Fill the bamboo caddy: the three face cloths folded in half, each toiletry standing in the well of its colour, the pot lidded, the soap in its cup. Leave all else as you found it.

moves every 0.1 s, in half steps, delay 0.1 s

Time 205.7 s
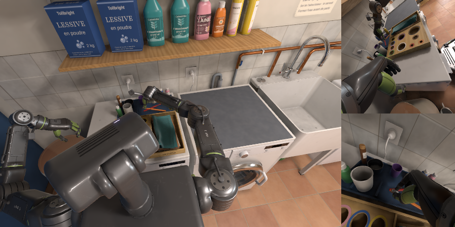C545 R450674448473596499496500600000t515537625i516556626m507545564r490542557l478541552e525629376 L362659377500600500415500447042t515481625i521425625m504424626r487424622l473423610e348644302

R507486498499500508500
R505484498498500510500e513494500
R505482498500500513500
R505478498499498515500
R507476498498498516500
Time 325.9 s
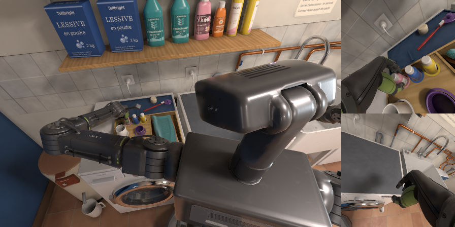C545 R631640373483598505526500597013t515527625i515567626m506544574r491540566l479539560e669610280 L423674420498600504526504404027t515475624i524435625m506431626r490457556l478458551e407597330

Lt500510500m500491500r500500504l501503503
Lt500507500m500495500r500501505l501502505
Lt500502500r500501503
Lr500503504l500500502
Lr500502503l500500502
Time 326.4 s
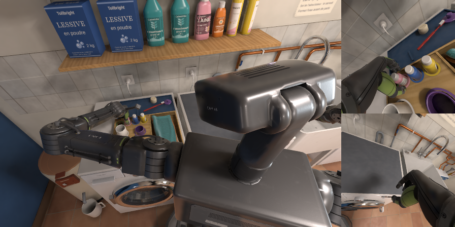C545 R631640373483599505526500597013t515527625i515567626m506544574r491540566l479539560e669610280 L423675420498600504526504404048t515485624i524423625m506421626r490458561l479461555e407597330

Li500499501r500502503
Lr500500502l500500502
Lr500500502l500500502
hold
Ll501500502
L501492498
L501482498
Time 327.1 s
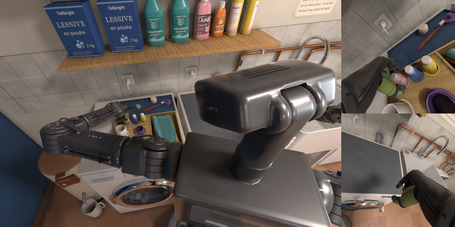C545 R631640373483599505526500597013t515527625i515567626m506544574r491540566l479539560e669610280 L423675420498600504526504404048t515485624i524422626m506421626r490460566l479461559e406597330

L501470498
L501460498
L494454506
L482454519498500499500
L472464530497500497500
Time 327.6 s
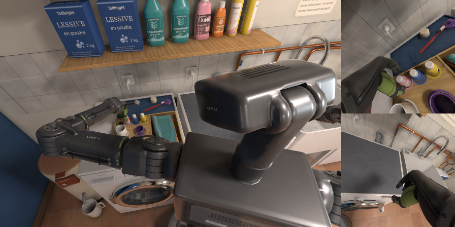C545 R631640373483599505526500597013t515527625i515567626m506544574r491540566l479539560e669610280 L423666421498600504526505404048t515485625i524422626m506421626r490460566l479461560e406595328

L467478539497502497500
L461490543496502499500
L458498546
L458500546
L462502541499502502500
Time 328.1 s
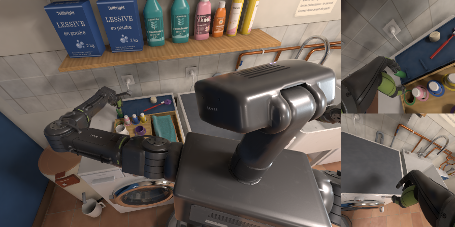C545 R631640373483599505526500597013t515527625i515567626m506544574r491540566l479539560e669610280 L413662432500600501525501403048t515485625i524422626m506421626r490460566l479461560e408599335

L470508532
L479516522500500500500
L486528514
L492540510
L494544506
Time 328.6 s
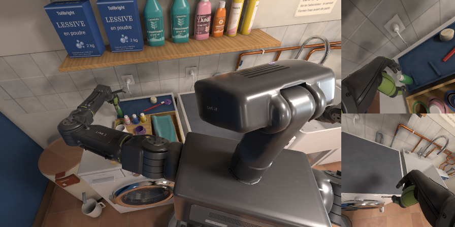C545 R631640373483599505526500597013t515527625i515567626m506544574r491540566l479539560e669610280 L405666441501600500524500403048t515485625i524422626m506421626r490460566l479461560e411605343

L499536502e505504510
L501520498
L501504498
hold
hold
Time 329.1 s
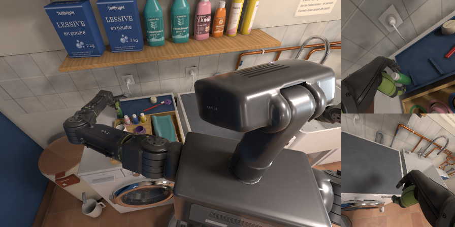C545 R631640373483599505526500597013t515527625i515567626m506544574r491540566l479539560e669610280 L404675442500600500525500403048t515485625i524422626m506421626r490460566l479461560e412606346

hold
hold
hold
L503496499
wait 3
Lt500497500i500502500m500501500
L503498499t501493499i500505499m500504499r500499499l500500499
Lt500498500i500502500m500501500r500499500l500500499
Lt500494499i500504499m500504499r500500499
L501496496t500499500i500501500m500501500r500500501l500500501
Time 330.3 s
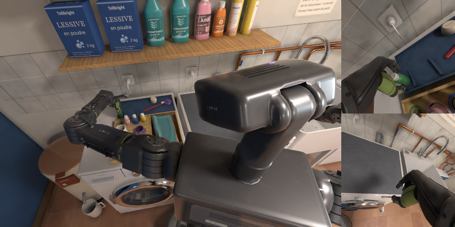C545 R631640373483599505526500597013t515527625i515567626m506544574r491540566l479539560e669610280 L405675442500600500525500403041t515480624i524425626m506424625r490460565l479461559e412606346

Lt500494499i500504499m500503499r500500499l500500499
Lt500493500i500510500m500509500r500500501l500500501
Lt500499500i500501500m500501500
Lt500496500i499502500m500502500r500500499l500500499
Lt501491498i499503499m500503499r500500497l501500497
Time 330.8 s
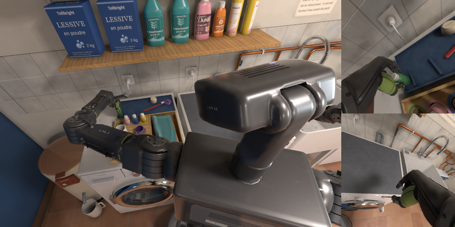C545 R631640373483599505526500597013t515527625i515567626m506544574r491540566l479539560e669610280 L405675442500600500525500403030t515475624i524431625m506429625r490460566l479461560e412606346

Lt501488498i499506499m500506499
Lm500506499r500500497l501499497
Li500505499m500506499r500500497
Lt500490497i500506499m500507498l500500498
Lr500500497l500500498
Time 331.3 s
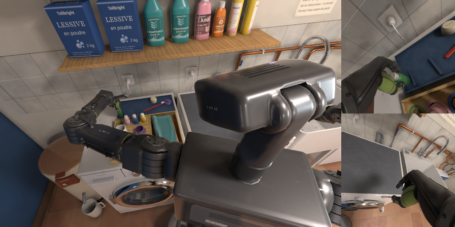C545 R631640373483599505526500597013t515527625i515567626m506544574r491540566l479539560e669610280 L405675442500600500525500403025t516472624i523432625m506430625r490460562l479460556e412606346

L501492498t500489497l500500498
L501484498
L501472498r500499498l500499498
L501462496
L503456491500502500500
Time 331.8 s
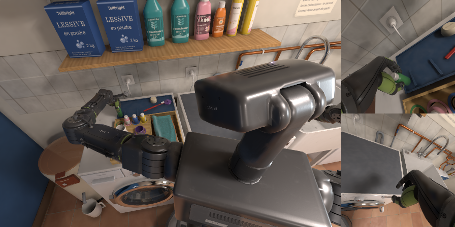C545 R631640373483599505526500597013t515527625i515567626m506544574r491540566l479539560e669610280 L405671442500600500525500403025t515472624i524433625m507431625r491459558l479459552e412605345

L503454480500504500500t501489497r499499499l500499499
L505462470500506500500
L508476460500508500500
L510488455500508500500r500499499
L512496453500510500500
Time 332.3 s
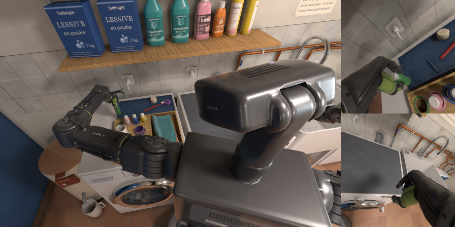C545 R631640373483599505526500597013t515527625i515567626m506544574r491540566l479539560e669610280 L406662435500600500519500402025t515472624i524433625m507431625r490458557l478458551e408600336

L515500452498512499500
L515500452498512499500
L514502454501510498500
L511508457501508498500
L508512465500508500500
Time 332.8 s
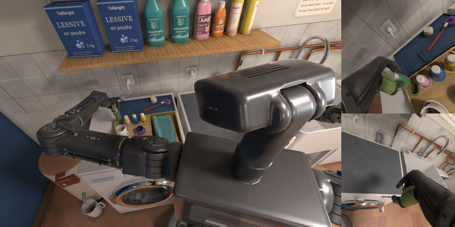C545 R631640373483599505526500597013t515527625i515567626m506544574r491540566l479539560e669610280 L409663423500600500510500400025t515472624i524433625m507431625r490458556l478458551e406594326

L505510474500506500500
L504506484498504499500
L503500492
hold
hold
